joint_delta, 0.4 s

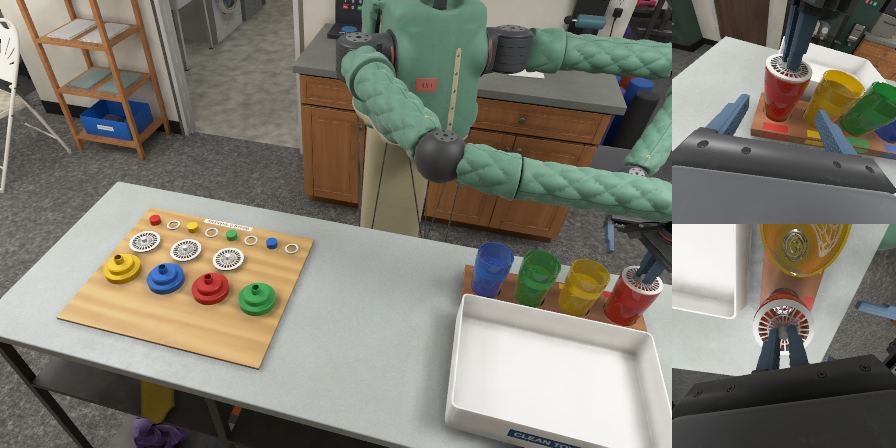R joints 91 -4 -90 62 -89 90 -24, 858 276 176, 0 0 -100, -100 1 0, 13. L joints 96 73 -117 124 -3 -27 -89, 766 318 152, 85 -39 -34, -42 -91 0, 92. Torso joints 738. Base. Camera 1441 -554 987, -73 14 -67, 18 98 1

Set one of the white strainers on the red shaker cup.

R498499498499498498500496 B500500500
